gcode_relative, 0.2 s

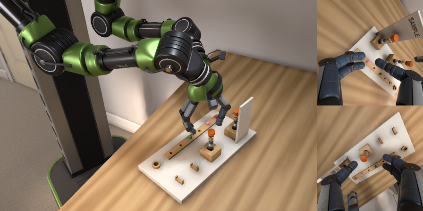R 603 179 141, 6 -1 -100, -32 -95 -1, 58, tips 0 -38 146, 12 37 147, -12 37 147. L 499 304 103, 58 8 -81, 69 -58 43, 20, tips 0 19 130, 12 -18 131, -12 -18 130. Camera 1083 -224 709, -68 38 -62, 53 84 -7

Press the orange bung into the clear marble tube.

T1 G91 G1 X-14.6 Y-21.7 Z5.0 A4.8 B-5.9 C0.3 S59.8
T2 G91 G1 X0.0 Y0.0 Z0.0 A0.0 B0.0 C0.0 S19.7
